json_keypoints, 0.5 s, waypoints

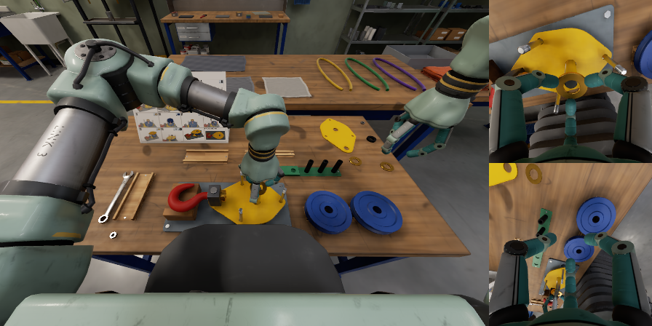R 414 -408 1056, 0 0 -100, -98 18 0, 50, tips 0 -33 147, 28 17 146, -28 16 147. L 355 -40 945, 0 0 -100, 26 -96 0, 42, tips 0 31 133, 24 -14 133, -25 -14 133. Base. Head 0 50. Camera 102 -3 1360, 64 0 -77, 0 -100 0
{"right": {"points": [414.3, -407.9, 1175.9, 448.6, -414.1, 1056.0, 380.2, -401.6, 1055.9], "thumb": [0.0, -33.1, 147.1], "index": [27.9, 16.6, 146.4], "middle": [-28.4, 16.3, 146.8]}, "left": {"points": [355.3, -39.9, 1064.7, 363.5, -70.5, 944.8, 347.1, -10.3, 944.6], "thumb": [0.0, 31.2, 133.1], "index": [24.2, -13.6, 133.1], "middle": [-25.1, -14.0, 132.9]}, "base": [0.0, 0.0, 0.000], "head": [0.002, 0.871]}

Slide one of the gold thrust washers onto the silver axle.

{"right": {"points": [414.4, -407.7, 1175.9, 449.0, -414.0, 1056.0, 380.0, -401.4, 1055.9], "index": [28.3, 16.7, 146.5], "middle": [-28.6, 16.3, 146.8]}, "left": {"points": [355.9, -39.8, 995.2, 362.2, -63.3, 875.3, 349.5, -17.1, 875.2], "thumb": [0.0, 13.1, 123.0], "index": [2.3, 0.3, 117.1], "middle": [-3.0, 0.9, 116.0]}, "base": [0.0, 0.1, 0.000]}
